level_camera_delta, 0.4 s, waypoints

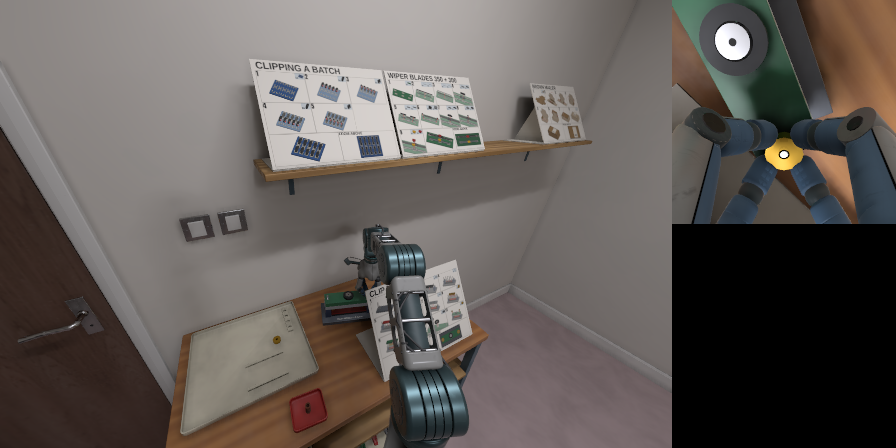R 139 675 719, 0 100 0, 86 0 51, 23, tips 0 -20 157, 21 0 156, 0 21 157, -21 0 157. Base. Camera 1590, 0 45 89, 100 0 0

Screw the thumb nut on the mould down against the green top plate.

R500499500500611500485t500511494i484500491m500485492r517500491
